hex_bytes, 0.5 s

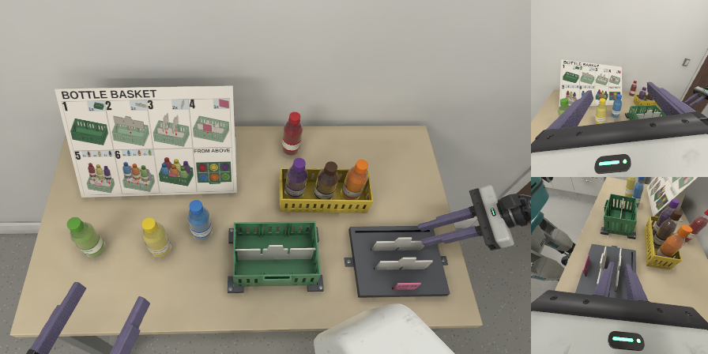R 402 893 393, -77 64 -1, -2 0 100, 26. L -244 707 188, 30 7 95, 91 -32 -26, 128. Base. Camera 1812, 2 85 52, 100 -3 0

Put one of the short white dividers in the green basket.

7A580585D800800800CB7800800800800800800000800800800
